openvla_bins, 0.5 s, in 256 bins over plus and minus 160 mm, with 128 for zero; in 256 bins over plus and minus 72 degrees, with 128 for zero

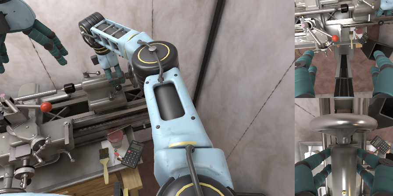R -121 -82 763, 19 60 77, 30 72 -63, 44, tips 19 -30 130, 19 30 131, -19 30 131, -19 -30 131. L -262 -89 447, 1 66 75, 98 -16 13, 112, tips 19 66 131, 19 -66 131, -19 -66 131, -19 66 131. Camera 1623, -1 -66 -75

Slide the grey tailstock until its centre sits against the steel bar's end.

124 129 127 128 128 128 66 128 128 128 128 128 128 128 128 128 128 128 128 128 128 128 128 128 128 255 128 128 128 128 128 128 128 128 128 128 128 128
